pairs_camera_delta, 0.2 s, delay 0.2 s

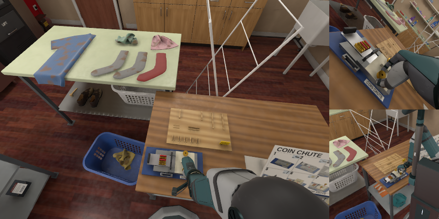R 99 296 714, 0 57 82, -5 -82 57, 17, tips 14 24 124, 16 66 126, 7 45 71. Base. Head 85 55. Camera 826, 0 -57 -82

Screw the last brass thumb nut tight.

position x=+0 y=+0 z=+0 rotation rx=+0.0 ry=-0.1 rz=+0.0 grip=-11 thumb thumb_x=-17 thumb_y=+8 thumb_z=+0 index index_x=+16 index_y=-8 index_z=+0 middle middle_x=+0 middle_y=+0 middle_z=+0 | base forward=+0 left=+0 turn_left=+0.0 | head pan=-0.1 tilt=+0.0
